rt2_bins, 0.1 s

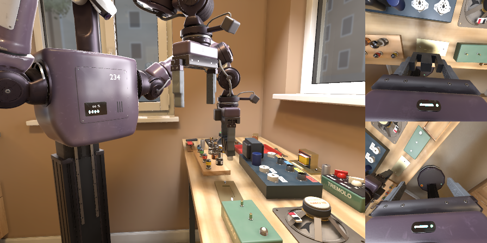R 441 57 316, 0 0 -100, 0 -100 0, 110. L 410 269 165, 0 0 -100, 66 -75 0, 76. Base. Camera 715 -315 338, -64 75 -15, 76 65 -2

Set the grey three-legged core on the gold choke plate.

0 128 128 128 128 128 128 0 128 128 128 128 128 128 102 130 126 125
